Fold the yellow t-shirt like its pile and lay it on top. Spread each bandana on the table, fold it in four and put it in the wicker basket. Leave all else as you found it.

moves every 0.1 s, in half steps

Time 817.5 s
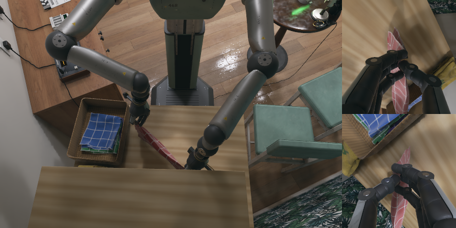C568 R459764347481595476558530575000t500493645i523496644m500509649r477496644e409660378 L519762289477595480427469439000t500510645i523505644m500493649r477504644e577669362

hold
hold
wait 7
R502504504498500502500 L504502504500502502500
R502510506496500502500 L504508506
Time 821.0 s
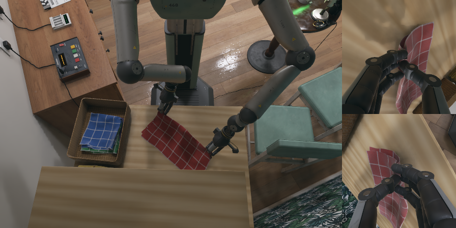C568 R488799377472588462552547571000t500493645i523496644m500509649r477496644e463688370 L549797319462588471431452446000t500510645i523505644m500493649r477504644e621688381

R524530526496500500500 L520528528
R522528526 L522528528498500502500
R522526528498500502500 L522526528
R520526526498498502500 L522524526498500502500
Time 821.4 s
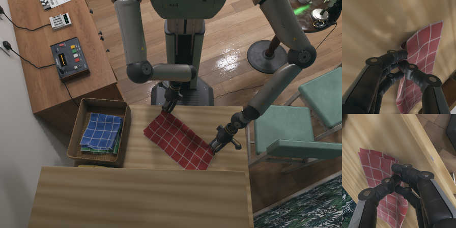C568 R493805382471587460551549570000t500493645i523496644m500509649r477496644e470696375 L554804324461587470432451446000t500510645i523505644m500493649r477504644e624691385

R518524524 L518522524
R516520522 L516518522
R514516518 L514514518
R512512514 L512512516
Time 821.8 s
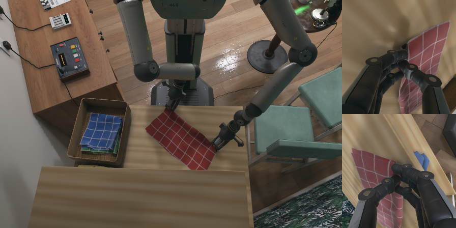C568 R497810386471587460551550570000t500493645i523496644m500509649r477496644e475701379 L558808328460586469432450447000t500510645i523505644m500493649r477504644e627693389

R508508512e504516512 L508510512
R506506510 L506506510
hold
hold
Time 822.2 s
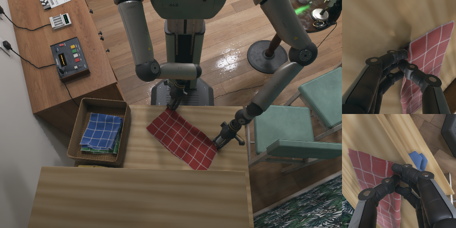C568 R499812388471587460551550570000t500493645i523496644m500509649r477496644e476703381 L560810330460586469432450447000t500510645i523505644m500493649r477504644e628693390

hold
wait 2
R496500502 L494498500
hold
hold
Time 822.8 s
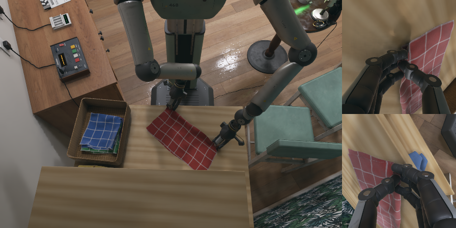C568 R499812388471587460551550570000t500493645i523496644m500509649r477496644e476703381 L559810330460586469432450447000t500510645i523505644m500493649r477504644e627694389

R498498502
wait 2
Rt500503498i500507502m500495497r500507502 Lt500497497i500493501m500504497r500493501
Rt500486500i500518503m500511499r500518503 Lt500512500i500479503m500487499r500483503
Rt500474501i500530503m500522498r500531503 Lt500525501i500467503m500479499r500463503
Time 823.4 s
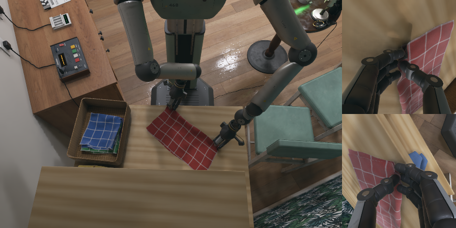C568 R499812388471587460551550570005t500489644i523506646m500512648r477505646e476703381 L559810330460586469432450447006t500513644i523495646m500489647r477495646e627694389

Rt500470501i500533502m500520499r500533502 Lt500528501i500466502m500473499r500469502
Ri500524500m500519499r500524500 Lt500521500i500476500m500479499r500479500
R500500504m500518500r500515500 L500498504i500486499m500484499r500485499
Ri500511499m500517500r500515500 Li500488500m500488500r500487500
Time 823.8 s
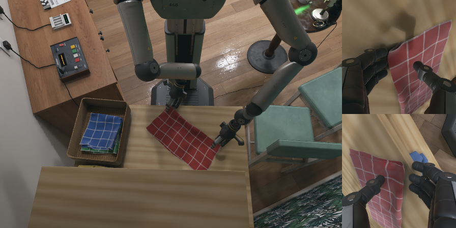C568 R498811388471587460551550570045t500464645i523533647m500527645r477526646e476703380 L559809330460586469432449447049t500536645i523470646m500469646r477470646e627693389

Ri500505500m500518501r500516501 Lt500502500i500489500m500489500r500488500
Ri500502500m500518501r500517501 Li500489500m500489500r500489500
Rm500519501r500517501 Li500490500m500490501r500489500
R500506506m500519501r500518501 Lm500491501
Rm500520502r500519501 Li500491501m500491501r500491501
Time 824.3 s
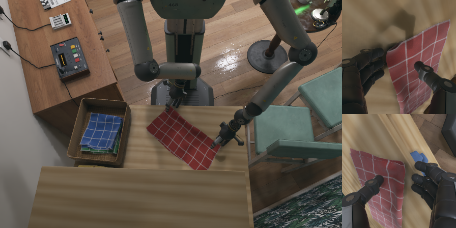C568 R498811388471587459551550570051t500462645i523536647m500531645r477531645e475702380 L558809330460586469432449447055t500538645i523465645m500465645r477465645e627693389

R502506508m500520502r500519502 L508510508m500491501r500491501
R502506510m500521502r500520502 L508508510
R504506512m500521502 L510506512m500491502r500491502
R506504514m500521502r500520502 L512506514
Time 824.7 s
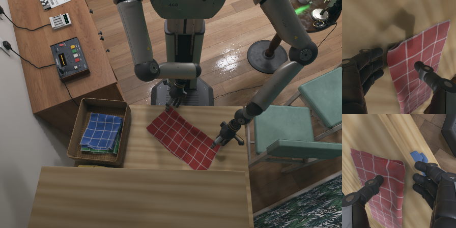C568 R499810388471587459551550570053t500462645i523536647m500533645r477533645e476702380 L559808330460586469432449447057t500538645i523463646m500463646r477463646e628693389

R508502514m500522502 L514502516i500493502
R510498514m500521501r500519501e522498506 L514498516m500493501r500493501
R510492514m500501500r500519501e530488502 L512494514i500496501
R508488514m500487499e528482498 L510490514502498498500m500497500r500497500
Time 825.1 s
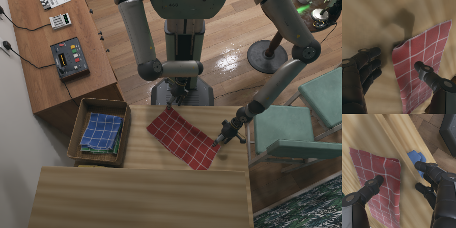C568 R501809391471587460551549570073t500462645i523536647m500553647r477540647e479701380 L561807332461587469432450447061t500538645i523459648m500459647r477458647e630691391

R504482512506498498500m500484499e508476488 L506480510506490494500i500499500m500499500r500499500
R502476508512494494500r500495500 L502472506510482490500i500504500m500504500r500505500
R500474506514492492500r500486500 L500472506512478488500i500506499m500506499r500506499
R498472504514490490500r500485499 L500470504512476488500m500506499r500506499
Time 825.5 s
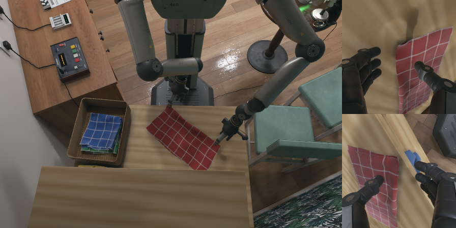C568 R502805392475590464550544575058t500462645i523536647m500538646r477549647e477695376 L563803334468590471435457438061t500538645i523459648m500459647r477459647e632688390

R500472504516490490500r500490499 L500470504512476488500
R502476504516490492500m500499500 L500476506514476488500r500502500
R500480496514486494500 L496480510512474490500i500501500
R496484484512480496500 L494486516512472494500
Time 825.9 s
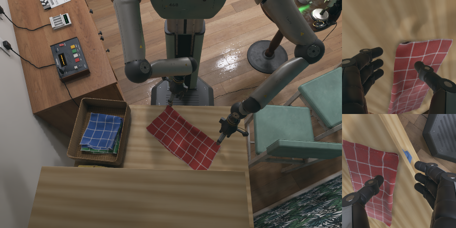C568 R503799392485595474545530584057t500462645i523536647m500537646r477537647e468688371 L563798335483595475447470421057t500538645i523463647m500463646r477464646e629686387

R492486468512476496500e434470483 L490486524512472496500
R487488456512474496500e412484491 L488488532512472496500
R483490440512476496500e408486497 L483488538510470496500
R483490430512476498500e426472495 L481490542510470496500
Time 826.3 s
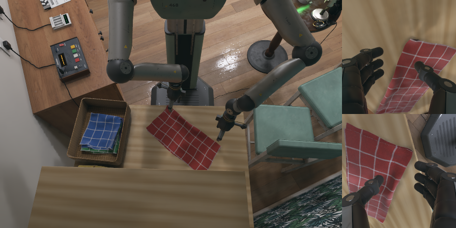C568 R500797382492598480529521593056t500462645i523536647m500536646r477536647e451683368 L561795342490598480465478409057t500538645i523464647m500463646r477464646e627687385

R483488422510474498500e446460493 L481490542512472496500
R485490420510474496500e458456493 L479492542512472496500
R485492420512474496500e468462494 L477492538512470496500
R485492422512474498500 L475492534512470496500
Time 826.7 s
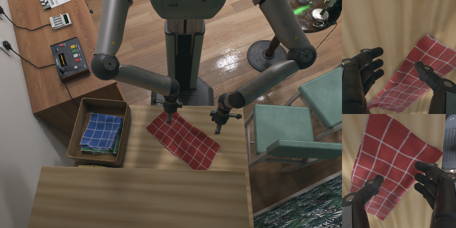C568 R497795365497599488511513599056t500462645i523536647m500536646r477536647e442675367 L557793351496599487486487402057t500538645i523464647m500463646r477464646e622690383

R487494430510476498500 L476496526510470496500
R491496438510474496500 L474496518510470496500
R495496448508472498500 L472498512508470498500
R497496454504468500500e506504500 L472498506504466500500
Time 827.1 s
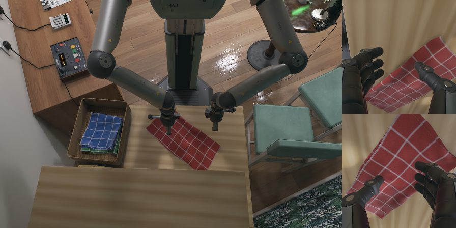C568 R495795350500600495491505599056t500462645i523536647m500536646r477536647e441670366 L551793355500600494509494401057t500538645i523464647m500463646r477464646e616693381

R501500458502464502500e510516502 L470500502502464502500
R503502462502464502500e512516502 L466500503502466502500
R505500462500464502500e522508498 L464502503502466500500
R505500464500466502500 L462502503502464500500
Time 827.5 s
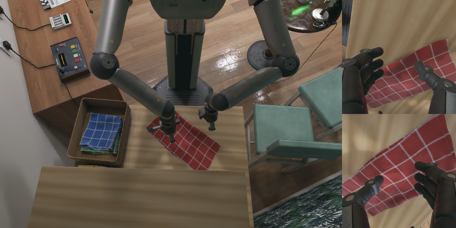C568 R496795341500600497464503593056t500462645i523536647m500536646r477536647e443673366 L544793355501600497536497407057t500538645i523464647m500463646r477464646e609696379

R507502464502466500500e530504498 L460502503502464500500e460510489
R509502466502464500500e528514500 L458502503502466502500e458502485
R512504470502464502500e534512499 L454504503502466502500e456496481
R512504474502466502500 L454504503502466500500e454502485
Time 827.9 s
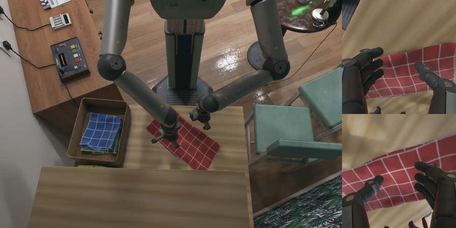C568 R498796333501600499440501580056t500462645i523536647m500536646r477536647e450674366 L535794356500600499560499420057t500538645i523464647m500463646r477464646e600697376

R512504476500468502500 L456504503500468500500e456510493
R512504478500472502500 L460504503500472502500
R510504486500480500500 L470504502500478502500
R508502494500486500500 L478502502500484500500
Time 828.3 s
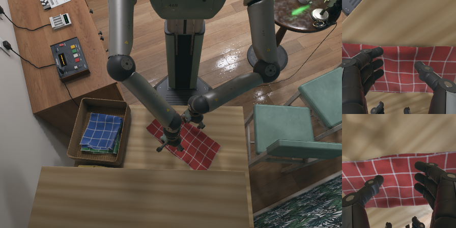C568 R500797328500600500425500566056t500462645i523536647m500536646r477536647e457674365 L526796356500600500575500434057t500538645i523464647m500463646r477464646e592700375

R504500498500492500500 L488500502
L496498504500498500500
hold
hold
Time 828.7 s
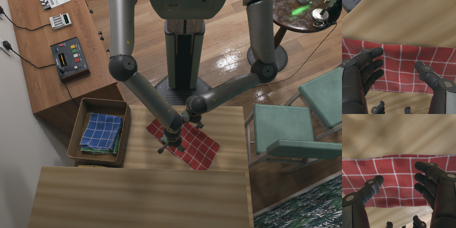C568 R501798328500600500422500563056t500462645i523536647m500536646r477536647e459675365 L525796356500600500578500437057t500538645i523464647m500463646r477464646e591700375

hold
R500498502
hold
R502498504 L500500502
hold
R500498502
hold
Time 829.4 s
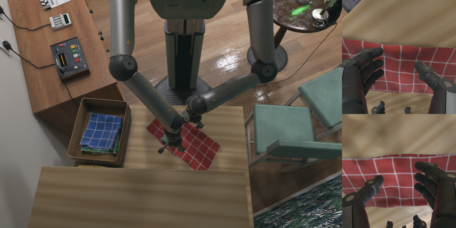C568 R501798328500600500423500563056t500462645i523536647m500536646r477536647e459675365 L525796356500600500578500437057t500538645i523464647m500463646r477464646e591700376

hold
R502504502500498500500 L500504500
R504512502 L502514500
R506522500500498502500 L502522500502498502500
R506528498502498502500e532540514 L502528498
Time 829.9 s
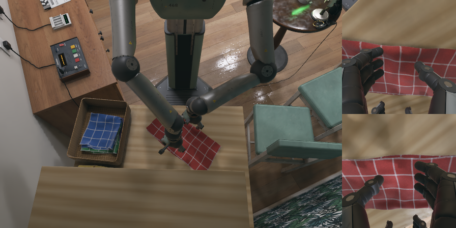C568 R502801327499600500422499562056t500462645i523536647m500536646r477536647e462677366 L525799356500600501578501438057t500538645i523464647m500463646r477464646e590701376

R506530500502498502500e530544518 L502532498500498502500
R502530500500498502500 L500532500500496502500
R500530502 L500528502
R500528502 L500528502
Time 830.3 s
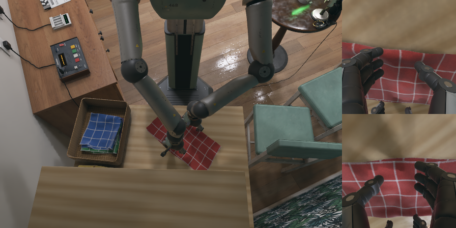C568 R503808327498600502421498561056t500462645i523536647m500536646r477536647e467685369 L525806355499600501580502439057t500538645i523464647m500463646r477464646e589704378

R500526502 L500526500
R500524502e524536520 L500524502
R500518502 L500518502
R498512504 L500512502
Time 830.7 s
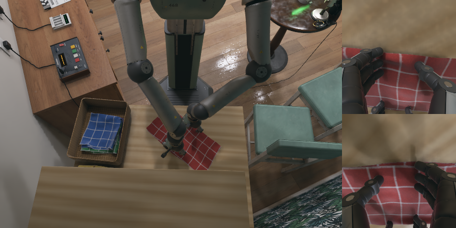C568 R503814327498600502421498561056t500462645i523536647m500536646r477536647e471691373 L525812355498600501580502439057t500538645i523464647m500463646r477464646e587706379

hold
R498502504
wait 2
Rt500502500i500498500m500498500r500498500 Lt500498500i500502500m500502500r500502500
Rt500505500i500495500m500495500r500495500 Lt500495500i500505500m500505500r500505500
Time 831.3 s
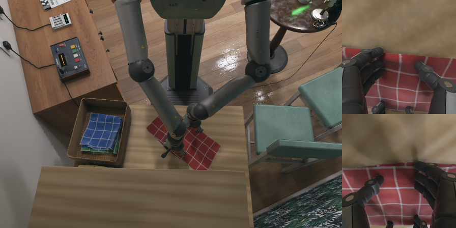C568 R503814327499600501421498561056t500463645i523536647m500536646r477536646e472692373 L525812355499600501580501439056t500538645i523464647m500464646r477464646e587706379

hold
Rt500505500i500495500m500495500r500495500 Li500505500m500505500r500505500
Rt500505500i500495500m500495500r500495500 Lt500495500i500505500m500505500r500505500
Rt500505500i500495500m500495500r500495500 Lt500495500i500505500m500505500r500505500
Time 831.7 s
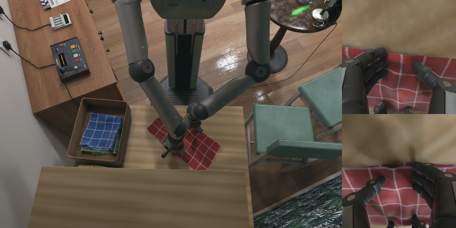C568 R503814327499600501421498561048t500466645i523530647m500532646r477532647e472692373 L525812355499600501580501439048t500534645i523469647m500469646r477469647e587706379

Rt500505500i500495500m500495500r500495500 Lt500495500i500505500m500505500r500505500
Rt500505500i500495500m500495500r500495500 Lt500495500i500505500m500505500r500505500
Rt500505500i500495500m500495500r500495500 Lt500495500i500505500m500505500r500505500
Rt500505500i500495500m500495500r500495500 Lt500495500i500505500m500505500r500505500
